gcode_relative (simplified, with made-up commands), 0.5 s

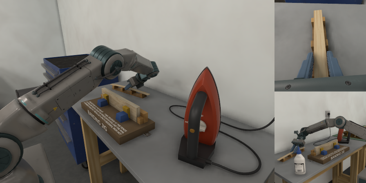R 695 348 35, -16 77 -61, 98 20 0, 26. Base. Camera 158 -468 364, 56 75 -34, 80 -60 -2

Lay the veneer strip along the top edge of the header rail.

G91 G1 X-36.7 Y-40.4 Z55.9 A0.0 B0.2 C-2.3 S25.0
